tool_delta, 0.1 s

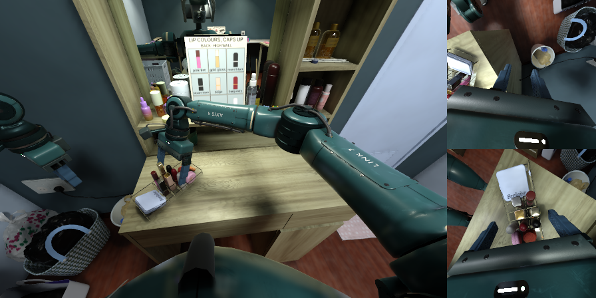R -171 374 315, -26 91 -32, -77 0 64, 106. L -424 330 256, 0 100 0, -91 0 42, 42. Base. Head -7 41. Camera 1212, 0 66 75, 100 0 0

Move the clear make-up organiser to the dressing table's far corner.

R487500532500500500500 L500500500 B500500500
